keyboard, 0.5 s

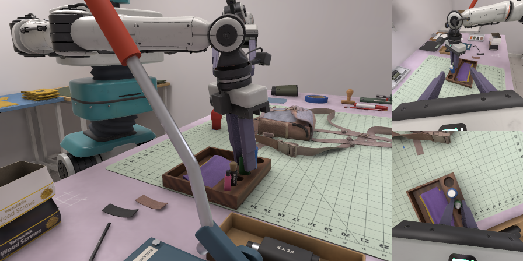R 102 235 543, 18 98 10, 47 0 -88, 22. L 95 61 729, -9 57 -81, -99 0 11, 80. Base. Camera 291, 0 30 96, 100 0 0

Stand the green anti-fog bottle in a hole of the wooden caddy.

R> a2 r9 s1 z11 L> d16 f7 w44 i2 q1 x20
